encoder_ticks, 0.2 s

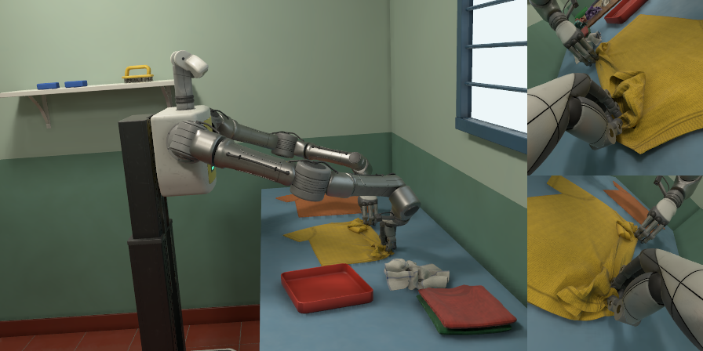R joints 65 33 -68 56 116 -62 -76, 717 -124 815, 0 5 -100, -10 99 5, 0, tips 19 49 128, 24 65 133, 6 65 132, -11 68 131. L joints 57 41 -60 68 106 -60 -65, 702 175 816, 1 -5 -100, -3 100 -5, 0, tips 19 -51 127, 24 -65 133, 6 -61 131, -11 -68 132. Torso joints 754. Base. Camera 313 -1794 1482, 0 98 -22, 100 -1 -7
2788,2421,1271,2684,3365,1342,1188,0,19,49,128,24,65,133,6,65,132,-11,68,131,2697,2510,1367,2824,3258,1365,1306,0,19,-51,127,24,-65,133,6,-61,131,-11,-68,132,754,0,0,2048

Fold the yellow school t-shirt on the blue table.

2787,2413,1272,2674,3363,1341,1184,0,20,69,118,22,46,126,6,58,130,-11,64,131,2696,2503,1366,2816,3256,1366,1303,0,20,-69,118,22,-45,126,6,-57,131,-11,-63,132,753,0,0,2048
